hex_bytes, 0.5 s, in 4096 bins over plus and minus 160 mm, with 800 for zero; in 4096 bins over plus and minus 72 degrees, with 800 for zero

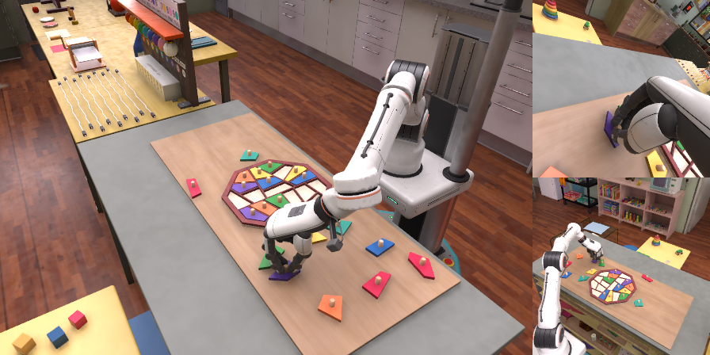R 40 756 653, 0 100 1, -94 0 35, 4, tips 21 54 176, 33 78 178, 8 80 178, -14 58 87, -30 57 79. Base. Camera 797, -1 60 80, 100 1 0

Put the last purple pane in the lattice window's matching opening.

7D87F969B80780A7F2FFF800800800800800800800800800800800800800800800800800800
